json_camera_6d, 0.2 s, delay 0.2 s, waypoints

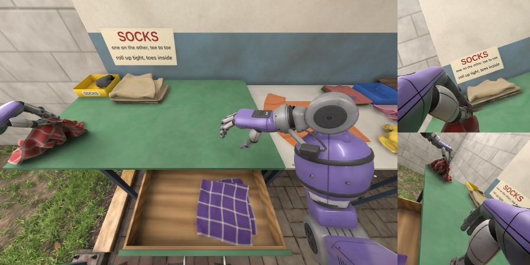R 107 22 412, -22 55 81, -84 -53 13, 51, tips 15 14 125, 21 80 125, 4 80 126, -13 81 122. L -500 -46 454, 29 9 95, 8 99 -11, 0, tips 15 -42 125, 22 -51 126, 4 -47 126, -13 -47 122. Base. Head 0 48. Camera 1284, 0 -67 -74
{"right": {"position": [0.107, 0.022, 0.412], "rotation": [-0.502, 0.645, -0.575, -0.835, -0.535, 0.129], "gripper": 0.051, "thumb": [0.015, 0.014, 0.125], "index": [0.021, 0.080, 0.125], "middle": [0.004, 0.080, 0.126], "ring": [-0.013, 0.081, 0.122]}, "left": {"position": [-0.500, -0.046, 0.454], "rotation": [0.952, -0.107, -0.285, 0.078, 0.991, -0.113], "gripper": 0.000, "thumb": [0.015, -0.042, 0.125], "index": [0.022, -0.051, 0.126], "middle": [0.004, -0.047, 0.126], "ring": [-0.013, -0.047, 0.122]}, "base": [0.000, 0.000, 0.000], "head": [-0.001, 0.837]}

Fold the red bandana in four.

{"right": {"position": [0.107, 0.023, 0.412], "rotation": [-0.502, 0.645, -0.576, -0.835, -0.535, 0.129], "gripper": 0.051, "thumb": [0.015, 0.014, 0.124], "index": [0.021, 0.080, 0.125], "middle": [0.004, 0.079, 0.126], "ring": [-0.013, 0.081, 0.122]}, "left": {"position": [-0.468, -0.095, 0.409], "rotation": [0.853, -0.333, -0.402, 0.284, 0.942, -0.177], "gripper": 0.000, "thumb": [0.021, -0.081, 0.102], "index": [0.018, -0.026, 0.113], "middle": [0.006, -0.035, 0.118], "ring": [-0.012, -0.048, 0.122]}, "base": [0.000, 0.000, 0.000], "head": [-0.001, 0.835]}
